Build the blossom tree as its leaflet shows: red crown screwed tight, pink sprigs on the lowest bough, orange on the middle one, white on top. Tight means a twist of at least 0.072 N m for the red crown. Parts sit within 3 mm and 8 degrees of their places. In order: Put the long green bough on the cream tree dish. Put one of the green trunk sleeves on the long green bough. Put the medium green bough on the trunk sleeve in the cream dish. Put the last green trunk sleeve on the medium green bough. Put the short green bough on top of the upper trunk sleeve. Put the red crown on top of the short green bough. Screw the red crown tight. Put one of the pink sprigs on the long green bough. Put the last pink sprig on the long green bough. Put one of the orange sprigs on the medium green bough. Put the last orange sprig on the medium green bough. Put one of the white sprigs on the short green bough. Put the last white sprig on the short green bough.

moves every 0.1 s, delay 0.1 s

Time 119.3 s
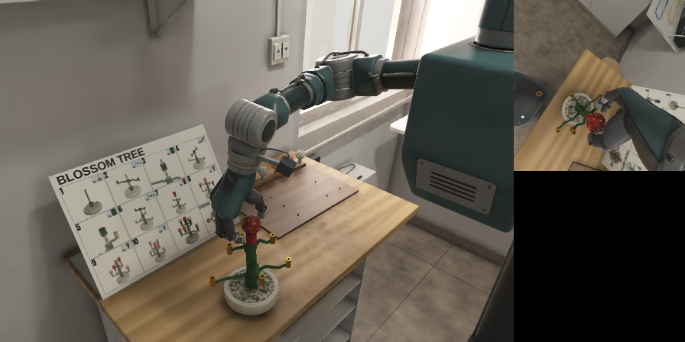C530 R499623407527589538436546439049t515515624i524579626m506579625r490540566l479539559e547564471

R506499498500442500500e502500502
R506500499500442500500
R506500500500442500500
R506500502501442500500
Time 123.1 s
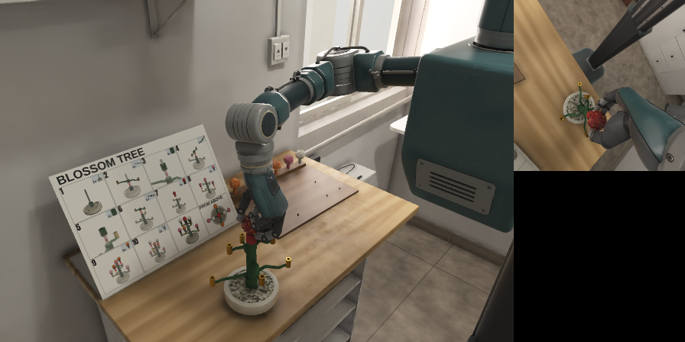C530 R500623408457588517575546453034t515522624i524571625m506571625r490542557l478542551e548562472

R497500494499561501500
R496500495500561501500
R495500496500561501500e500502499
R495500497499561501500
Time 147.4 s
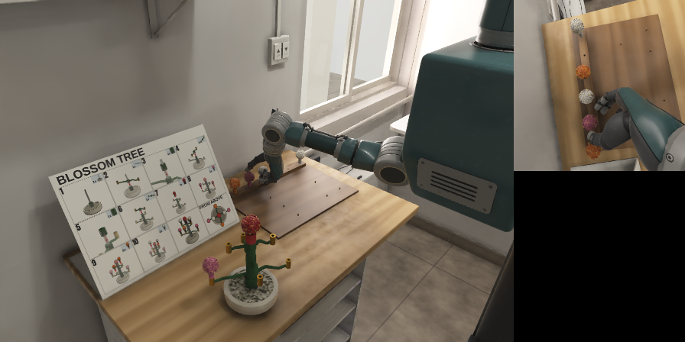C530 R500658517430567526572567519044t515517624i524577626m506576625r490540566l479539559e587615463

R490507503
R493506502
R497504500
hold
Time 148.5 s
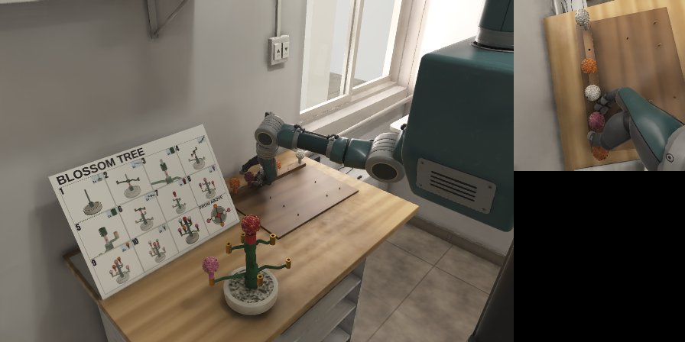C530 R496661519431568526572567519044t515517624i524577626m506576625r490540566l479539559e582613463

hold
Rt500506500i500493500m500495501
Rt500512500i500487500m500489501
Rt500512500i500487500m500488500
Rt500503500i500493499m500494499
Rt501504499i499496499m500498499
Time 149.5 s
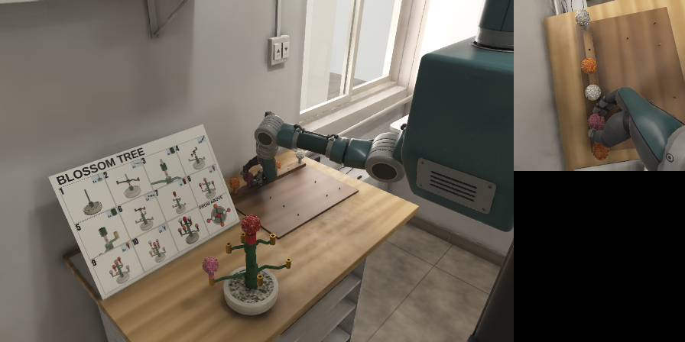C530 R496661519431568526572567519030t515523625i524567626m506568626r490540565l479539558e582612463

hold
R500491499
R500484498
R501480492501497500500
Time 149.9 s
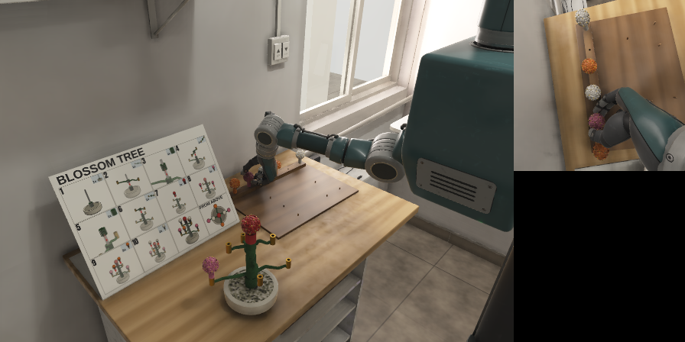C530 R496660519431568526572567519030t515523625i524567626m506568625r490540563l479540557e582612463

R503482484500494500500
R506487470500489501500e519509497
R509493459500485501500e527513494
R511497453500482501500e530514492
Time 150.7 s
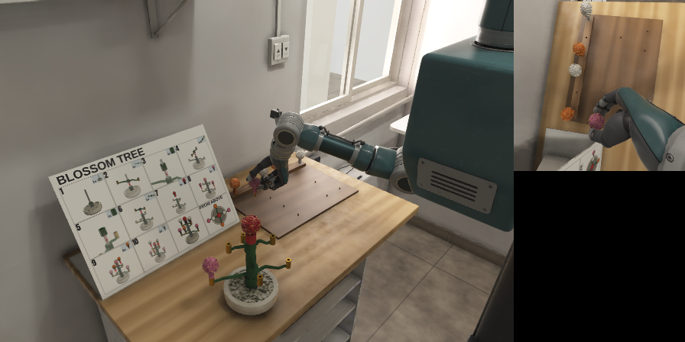C530 R501651493425566501560568542030t515523625i524567626m506568625r490540563l479540557e599620460

R516491446499480501500e527505495
R517491446499481501500e526504496
R517490447499482501500e524503495
R518490446500482501500e522502495
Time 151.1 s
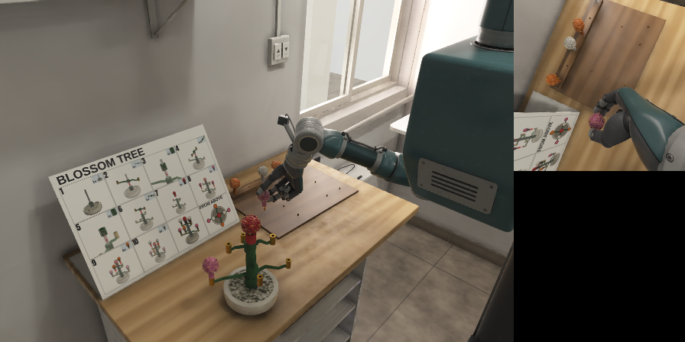C530 R509647471426565480546569556030t515523625i524567626m506568625r490540563l479540557e610622457

R518490446500480501500e521501497
R518490447500480501500e519501497
R518490447499479501500e517500497
R518491446499479501500e515500497
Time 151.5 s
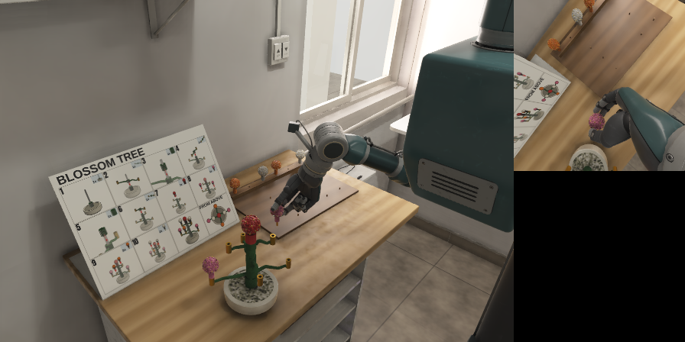C530 R517643449433564461528569566030t515523625i524567626m506568625r490540563l479540557e618623455

R518492447500480501500e512500497
R518492450500481501500e509501497
R516493455500483501500e506501497
R511495466499487501500
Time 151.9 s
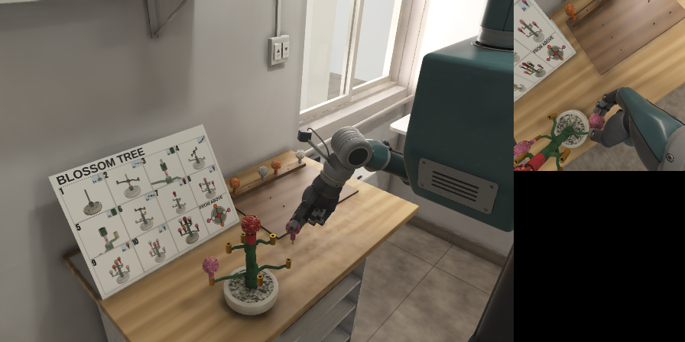C530 R525639427446562444507570571030t515523625i524567626m506568625r490540563l479540557e623623453

R507497478499491501500
R503498488
R502499495500498500500
hold
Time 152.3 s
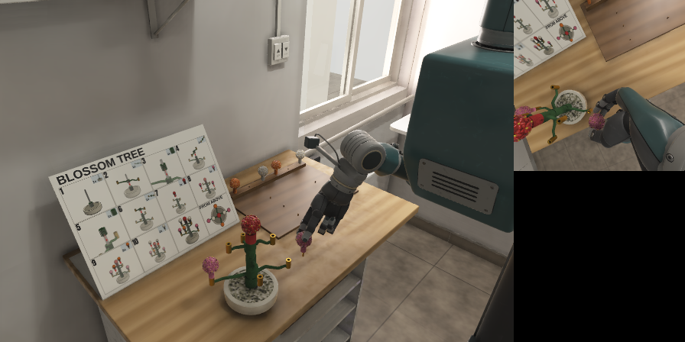C530 R529638417453561436496571571030t515523625i524567626m506568625r490540563l479540557e624624452

R500500499
hold
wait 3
R500501498
hold
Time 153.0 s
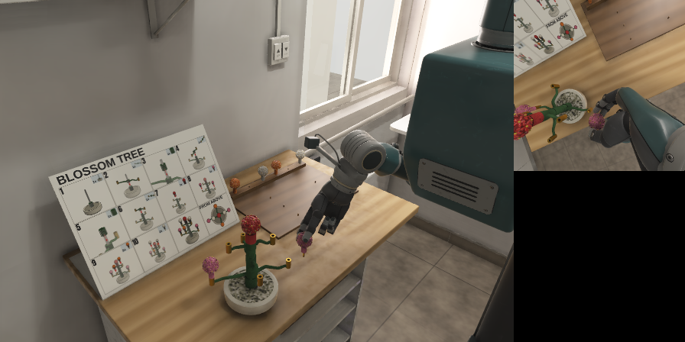C530 R529637417453561436496571571030t515523625i524567626m506568625r490540563l479540557e624624452

hold
hold
R492499498
R483499498
R479499498
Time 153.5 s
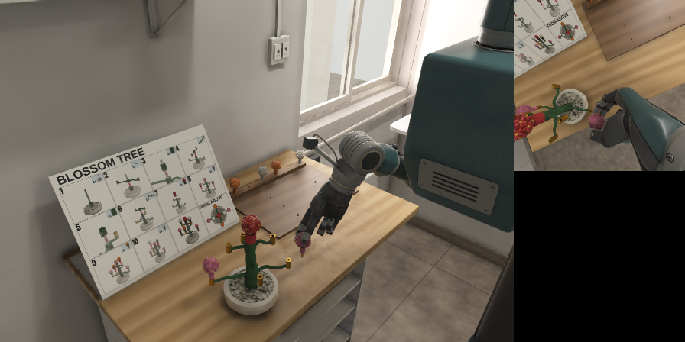C530 R527638416453561436496571571030t515523625i524567626m506568625r490540563l479540557e623624452

R481500498
R489502498
R496504497
R500505497
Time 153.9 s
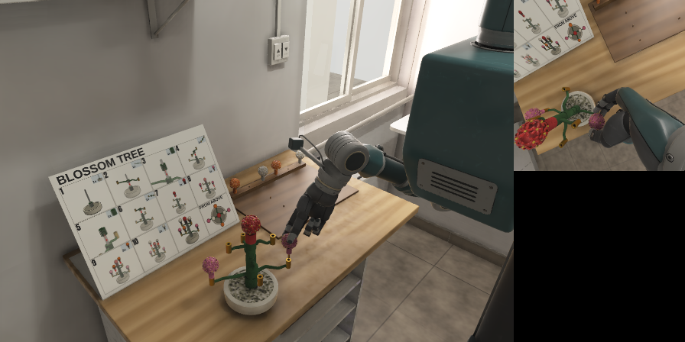C530 R521638416454561436496571571030t515523625i524567626m506568625r490540563l479540557e615625451

R500505497
R499505499
R500505499
R500505499
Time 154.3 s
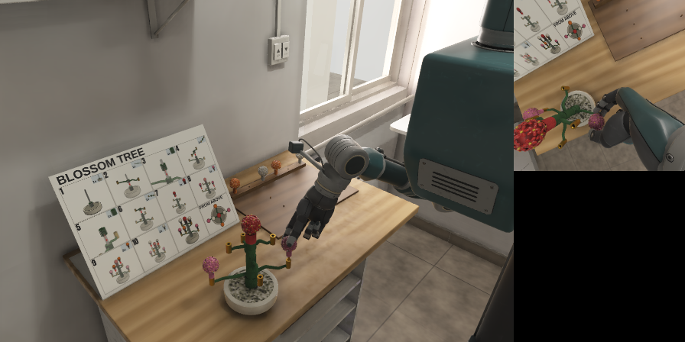C530 R520640415453561436496571571030t516522625i524566626m506567625r490540563l479540557e616625450

Rt499506499l500500499
Rt498507499i500499500m500499500
hold
hold
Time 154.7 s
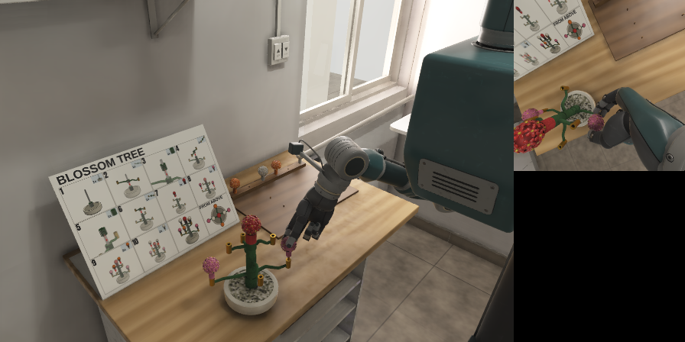C530 R520640415453561436496571570031t516520625i524565625m506567625r490540563l479540557e616625450

hold
hold
hold
hold
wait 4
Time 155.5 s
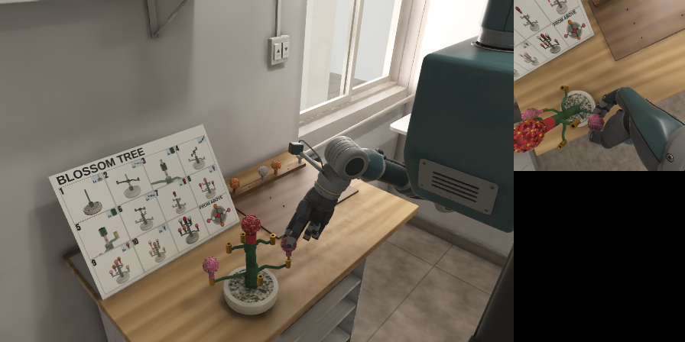C530 R520640415453561436496571570031t516520625i524565625m506567625r490540563l479540557e616625450

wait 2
Ri500499499m500501500
hold
R501500500
R501498500
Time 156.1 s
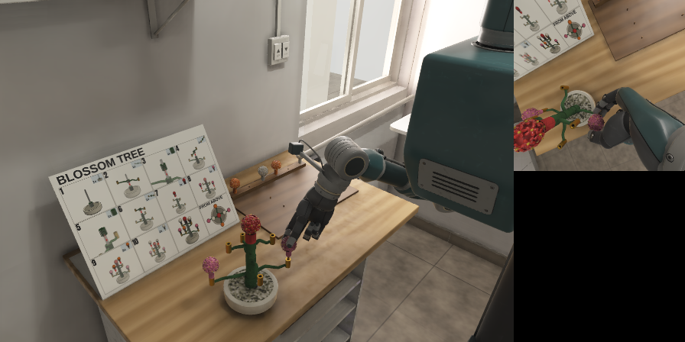C530 R520640415453561436496571570032t515520625i524565625m506568625r490540563l479540557e616625450

R500496500
R500496499i499499500m500498500
R499496498
R500498498
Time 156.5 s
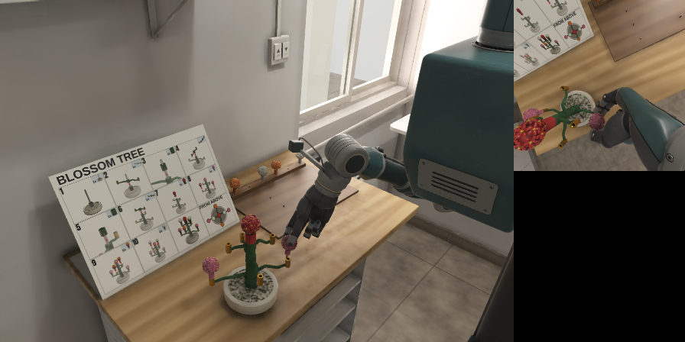C530 R521639416453561436496571571030t514522625i524567625m507568625r490540563l479540557e616625450

hold
hold
hold
R500498502497500497500e495498506
R500497504495500494500t502505499i500496500
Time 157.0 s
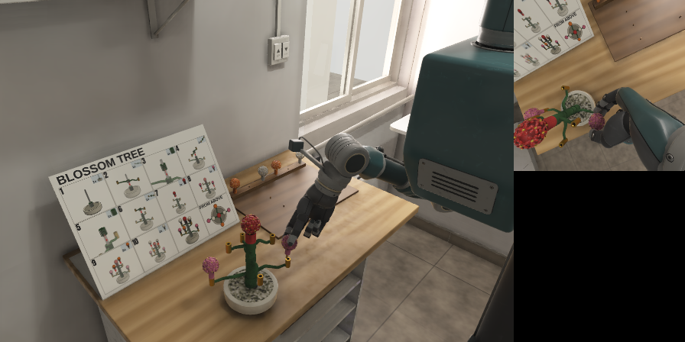C530 R521639416453561436496571571030t514522625i524567625m506568625r490540563l479540557e616625450

R500499503496500495500
R500503499
R500504497
R500505497
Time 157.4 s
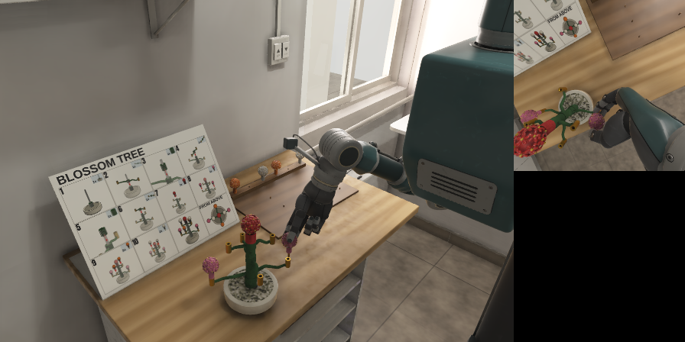C530 R521639417457561433500574567030t515522625i524567626m507568625r490540563l479540557e613625452

R500506498
R500506499
hold
hold
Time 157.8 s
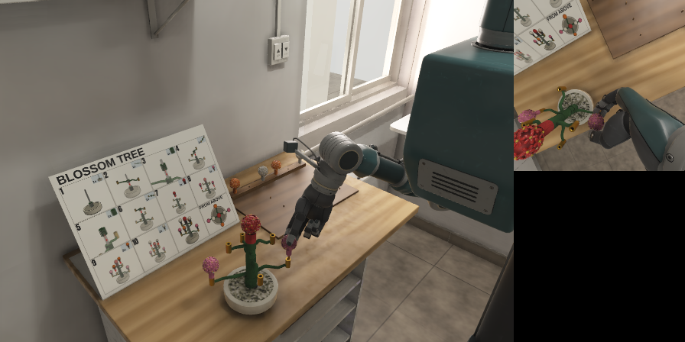C530 R521640416457560433500574567030t516520625i524565626m506567625r490540563l479540557e614625451

hold
hold
hold
Rt498507499i500499500
hold
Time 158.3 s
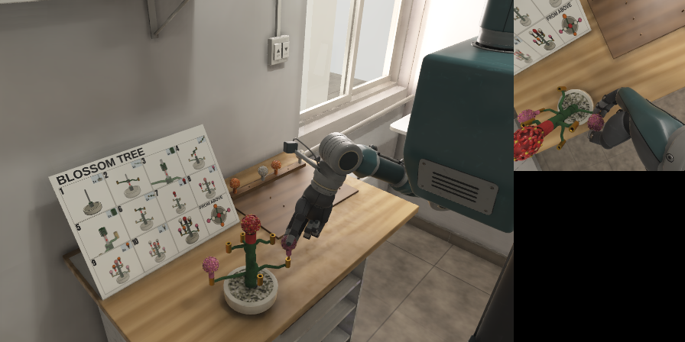C530 R521641416457560433500574567031t516520625i524565626m506566625r490540563l479540557e614625451

hold
hold
hold
hold
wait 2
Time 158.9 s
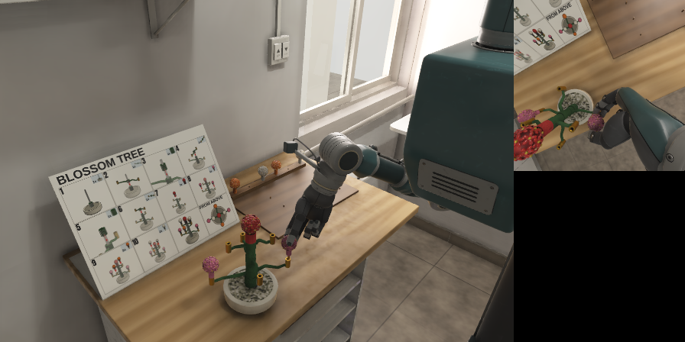C530 R521641416457560433500574567031t515519625i524565626m506566625r490540563l479540557e614625451

hold
R500500498
R500498498
R500496499
R500495499
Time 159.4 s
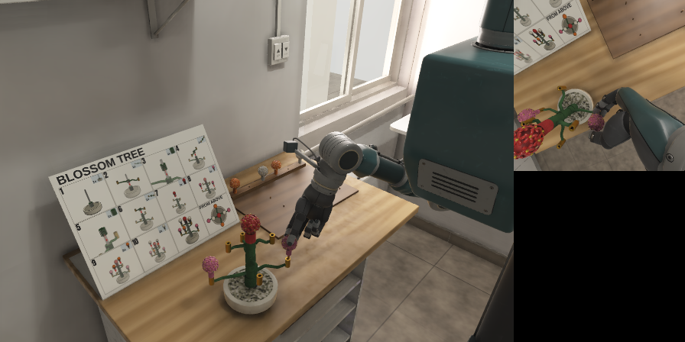C530 R521640416457561433500574567031t514520625i524565626m507567625r490540563l479540557e614625451

hold
R500498498
hold
hold
hold
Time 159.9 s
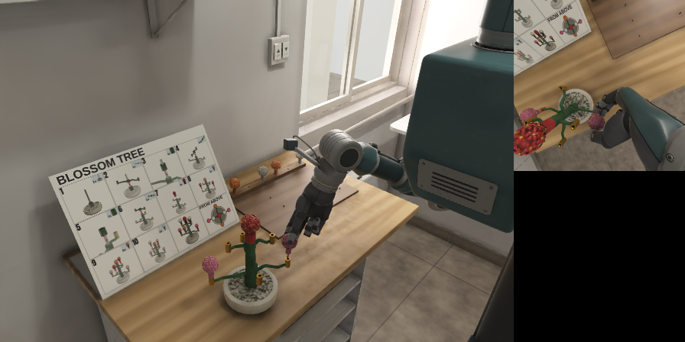C530 R521639416457561433500574567030t514522625i524566626m507567625r490540563l479540557e613625451

R500498500499500499500
R501497501499500498500t502505500i499497499
R500499500
R500503498
R500506497
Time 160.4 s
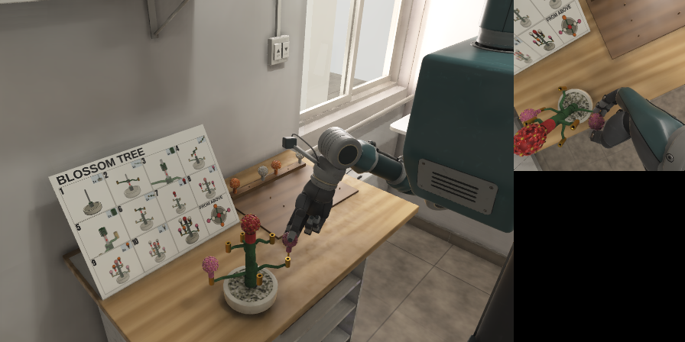C530 R521638417458561433502575566030t515522625i524566626m507567625r490540563l479540557e613625451

R501506497
R501506498
R500505499
hold
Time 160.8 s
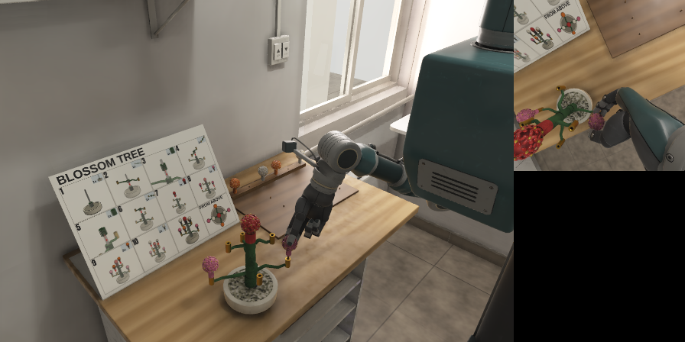C530 R521640416458561433502575566030t515522625i524566626m507567625r490540563l479540557e614625451

hold
hold
R500503499
R500506499
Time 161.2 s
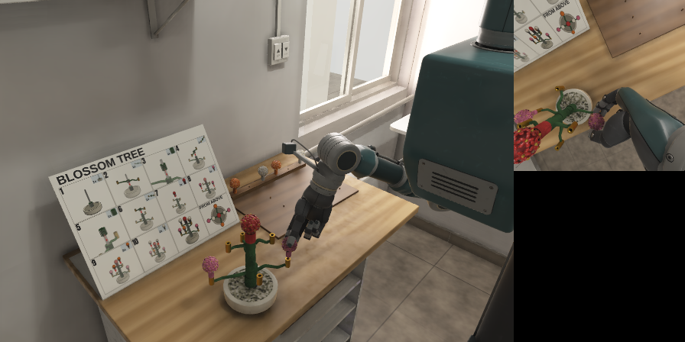C530 R521641417458561433502575566030t515522625i524566626m507567625r490540563l479540557e614625451

R500507499
R499505499
R499503500
hold
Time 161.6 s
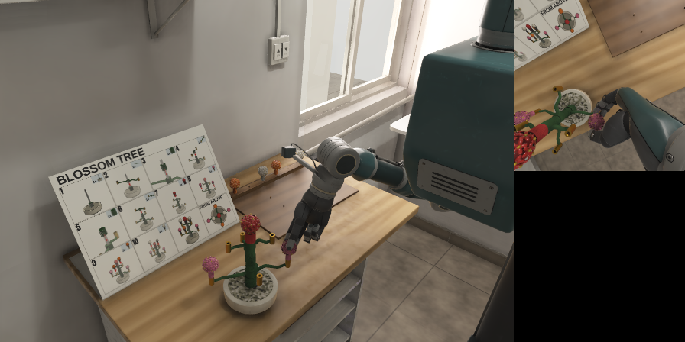C530 R521644417458561433502575566030t515522625i524566626m507567625r490540563l479540557e615625450

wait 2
Rt500503500i500499500m500499500
R500501498500501500500t500501500i500499500m500499500
Rt500499500i500501500m500501500
Rt500499500i500502500m500503500
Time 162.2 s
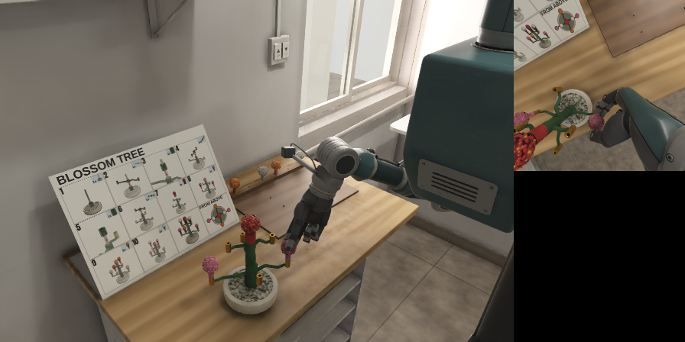C530 R521644417458561433502575566031t515521625i524566626m507567625r490540563l479540557e615625450

R500500499t500498500i500503500m500504500
Rt500497500i500504500m500504500
Rt500494499i500509500m500507500r500500501l500500501
Rt500497499r500500502l500500502
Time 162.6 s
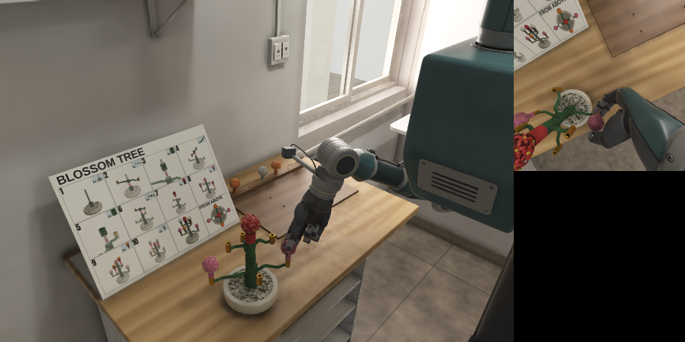C530 R521644417457561433502575566037t515518625i524569626m507571625r490540563l479540557e615625450

Rt500500499i500505499
R501499499t500502500i500501499r500500502
R503495504l500499501
R506491510t500501500
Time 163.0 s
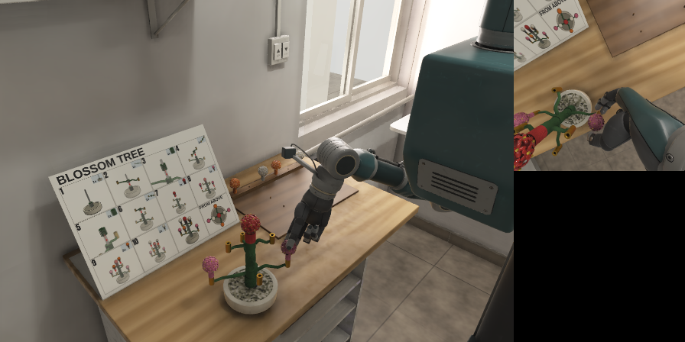C530 R521644417457561433502575566045t515516624i524577625m507576625r490540565l478540558e615625450

R504489521501501500500r500500501
R500490531502504501500e504491517
R491496539503508501500
R484503544505511502500
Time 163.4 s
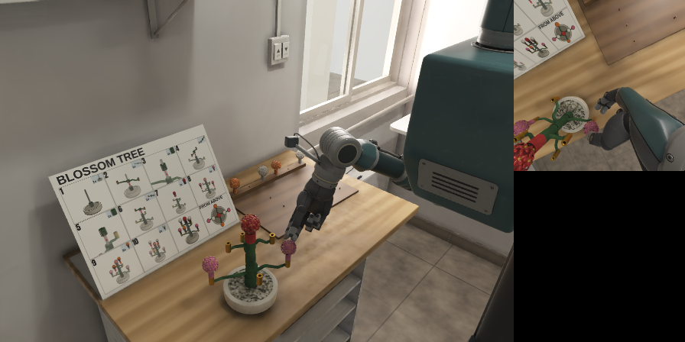C530 R522640425456561435503574567044t515517625i524576625m507576625r490540566l478539559e617623455

R480508546505512502500
R481508547505512502500
R482508548505511502500
R482508548505510502500e493494511
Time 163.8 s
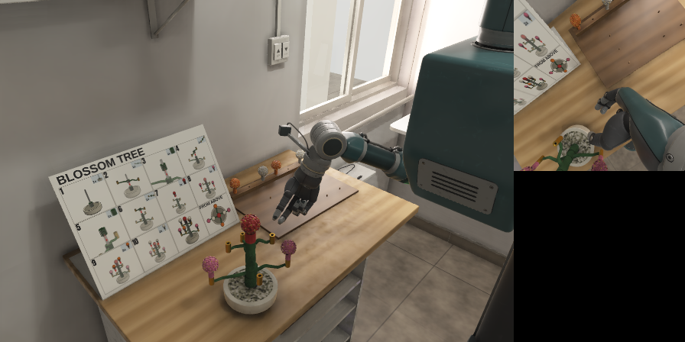C530 R514643445445564446512570570044t515517624i524576625m507576625r490540566l478539559e615621458

R483508549504509502500e492493512
R483508549504508502500e490493511
R484509549504508502500e489494509
R484509548504509502500e486495508
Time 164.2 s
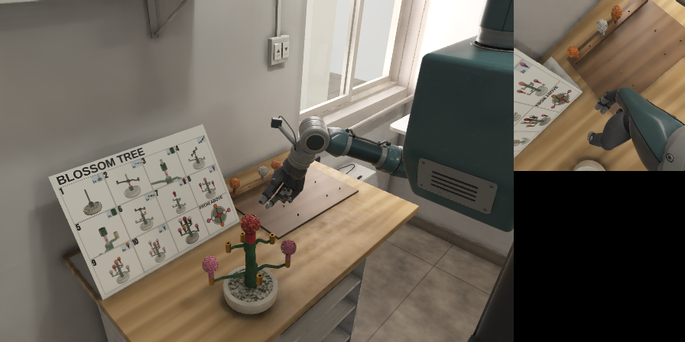C530 R506647466437565457520567572044t515517624i524576625m507576625r490540566l478539559e611619463

R484509548504510502500e485495508
R484508548505510502500
R484509548505511502500
R485509547505511502500
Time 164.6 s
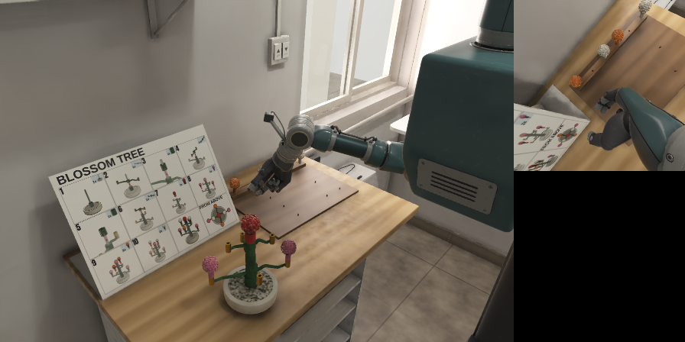C530 R499651487431565469527563573044t515517624i524576625m507576625r490540566l478539559e605617466

R486509543505510501500
R488508538505509501500
R491506527503508501500
R495503517502506501500
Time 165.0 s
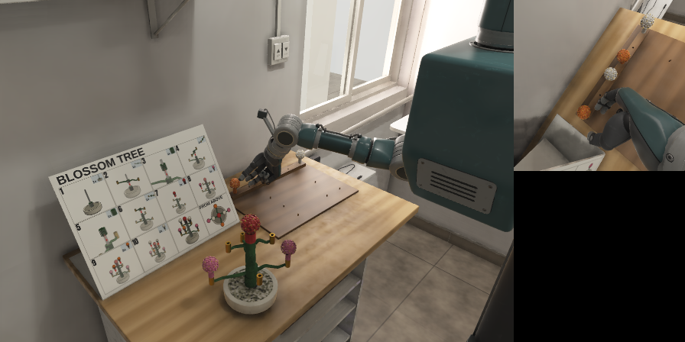C530 R493655506426565483536560572044t515517624i524576625m507576625r490540566l478539559e597615467

R498501507
R499500502
R500499499501500500500
hold
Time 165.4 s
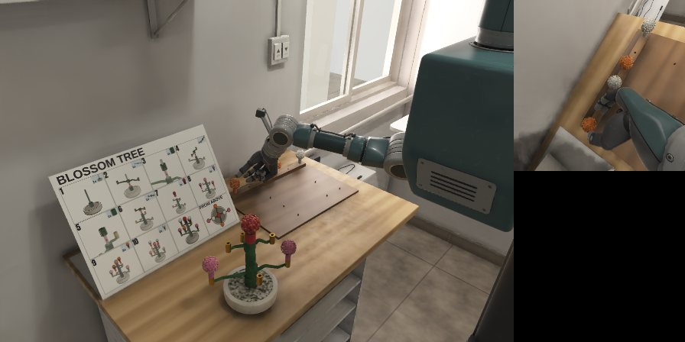C530 R491656511425565488539559571044t515517624i524576625m507576625r490540566l478539559e594614467

hold
R500500499
Re500497503
hold
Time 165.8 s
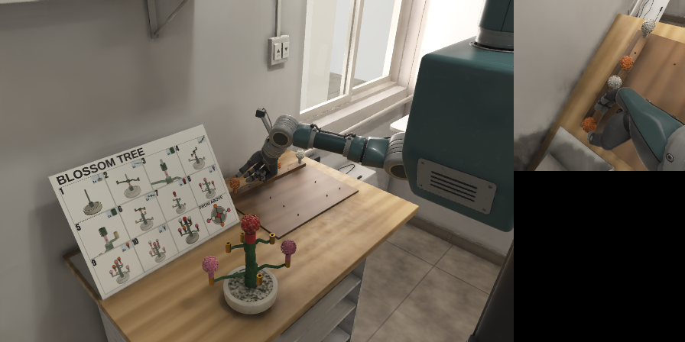C530 R491656511425565488539558571044t515517624i524576625m507576625r490540566l478539559e594614467

hold
R496503496
R491506495
R487509494501500499500
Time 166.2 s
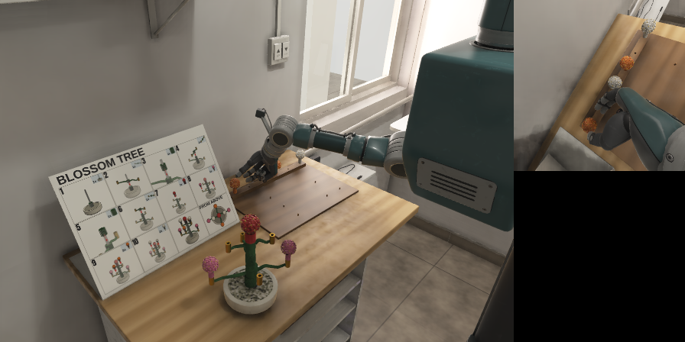C530 R491656511425565488539558571044t515517624i524576625m507576625r490540566l478539559e594613468

R488510496
R489509496
R492507498
R495503498
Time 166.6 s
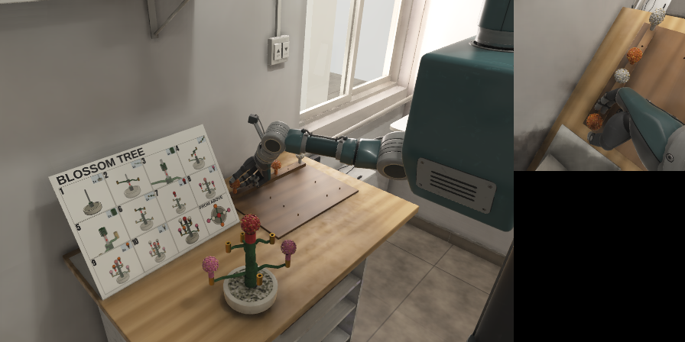C530 R486660509425565489539557572044t515517624i524576625m507576625r490540566l478539559e589613466

hold
hold
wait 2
Rt500503500i500498500m500497500
Rt500509500i500492500m500491500
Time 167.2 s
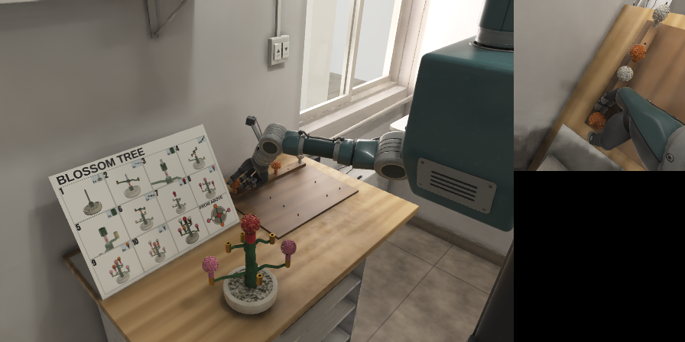C530 R485661509425565489539557572044t515517624i524576625m507576625r490540566l478539559e588613466

R500500498t500512500i500489500m500488500
Rt500512500i500489500m500489500
Rt500501499i500501500m500499499r500500499
Rr500500498l501500499
